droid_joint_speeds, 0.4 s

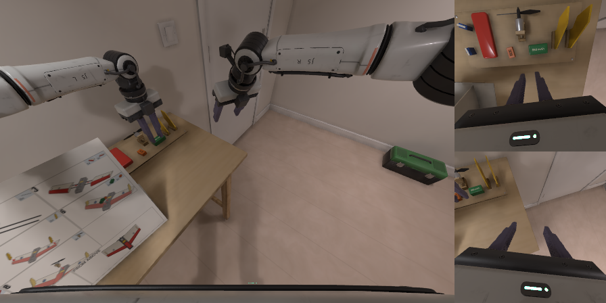R joints 107 14 -108 77 -89 57 -141, 622 2 174, 42 21 -88, 45 -89 0, 74. L joints 96 35 -103 65 -81 83 -93, 586 280 98, 0 0 -100, 85 -53 0, 26. Torso joints 390. Base. Head 0 49. Camera 148 -1 506, 66 0 -75, 0 -100 0

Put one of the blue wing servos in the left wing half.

[0.00, 0.01, 0.00, 0.00, 0.00, 0.00, 0.00, 0.42, 0.00, 0.41, -0.03, 0.12, -0.05, -0.03, 0.61, 0.79, 0.000, 0.000, 0.000, 0.000, 0.00, 0.00]
